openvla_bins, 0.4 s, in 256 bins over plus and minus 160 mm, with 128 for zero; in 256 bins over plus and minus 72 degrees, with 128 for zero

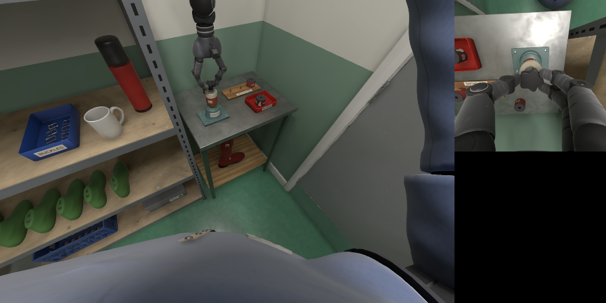R -75 -310 678, 0 58 81, -92 32 -22, 32, tips 0 -28 176, 15 26 177, -15 27 178. Base. Camera 1394, 0 -58 -82

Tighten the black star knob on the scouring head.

128 129 128 129 172 190 29 128 128 128 128 128 128 128 128 128 128 128 128
